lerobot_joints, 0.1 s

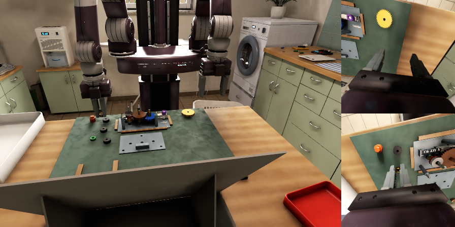R joints 17 18 34 114 2 14 -20, 341 -275 76, 0 1 -100, -1 100 1, 14. L joints -9 9 33 108 2 31 7, 381 133 147, 0 -2 -100, 1 100 -2, 70. Torso joints 788. Base. Camera 1026 -135 444, -86 15 -49, 17 99 1
{"right_j1.pos": 17.4, "right_j2.pos": 17.8, "right_j3.pos": 33.9, "right_j4.pos": 114.2, "right_j5.pos": 1.8, "right_j6.pos": 14.4, "right_j7.pos": -19.6, "right_grip.pos": 15, "left_j1.pos": -9.2, "left_j2.pos": 8.7, "left_j3.pos": 32.6, "left_j4.pos": 107.6, "left_j5.pos": 1.9, "left_j6.pos": 31.1, "left_j7.pos": 7.0, "left_grip.pos": 75, "t1.pos": 788.5, "forward.pos": 0.0, "left.pos": 0.0, "turn_left.pos": 0.0}

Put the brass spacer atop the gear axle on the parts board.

{"right_j1.pos": 22.6, "right_j2.pos": 23.6, "right_j3.pos": 35.7, "right_j4.pos": 110.0, "right_j5.pos": 1.1, "right_j6.pos": 10.6, "right_j7.pos": -24.2, "right_grip.pos": 0, "left_j1.pos": -9.2, "left_j2.pos": 8.6, "left_j3.pos": 32.6, "left_j4.pos": 107.7, "left_j5.pos": 1.8, "left_j6.pos": 31.1, "left_j7.pos": 7.1, "left_grip.pos": 75, "t1.pos": 788.5, "forward.pos": 0.1, "left.pos": 0.0, "turn_left.pos": 0.0}
